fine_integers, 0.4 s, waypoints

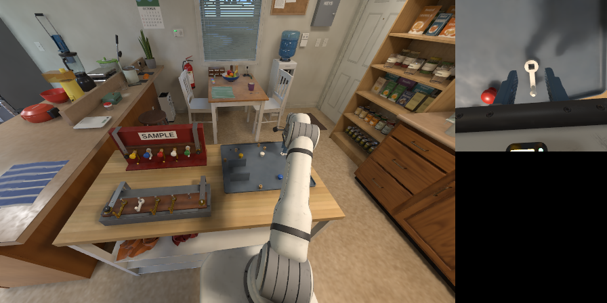R 711 -320 58, 0 0 -100, 97 -24 0, 40. Base. Camera 6 140 731, 73 -9 -68, -12 -99 0
71050,-32014,5826,-24738,-19364,45,4044,0,0,0

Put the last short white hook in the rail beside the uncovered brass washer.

71098,-32018,1882,-24734,-19356,50,4045,8,1,0
